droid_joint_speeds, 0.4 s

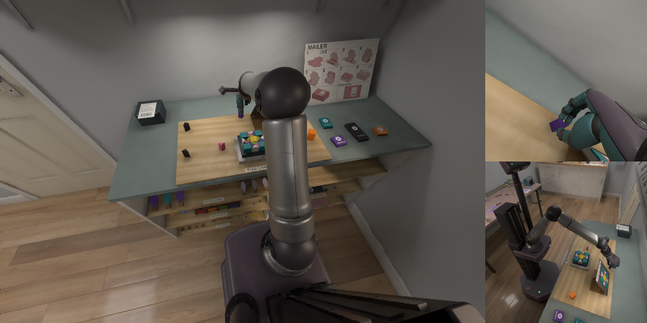R joints -2 38 -4 77 2 28 1, 710 2 880, 0 0 -100, 100 -6 0, 12, tips 15 33 124, 24 59 125, 6 60 125, -10 40 65, -21 39 59. Torso joints 543. Base. Head -12 54. Camera 14 139 1418, 57 -12 -81, -20 -98 0

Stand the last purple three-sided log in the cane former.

[-0.07, -0.46, -0.04, 0.34, -0.05, -0.06, 0.02, 1.00, 0.000, 0.000, 0.000, 0.000, -0.003, 0.000, 0.000, -0.004, -0.001, -0.001, 0.001, -0.006, 0.001, 0.001, -0.007, 0.000, 0.000, 0.000, 0.000, 0.00, 0.00]
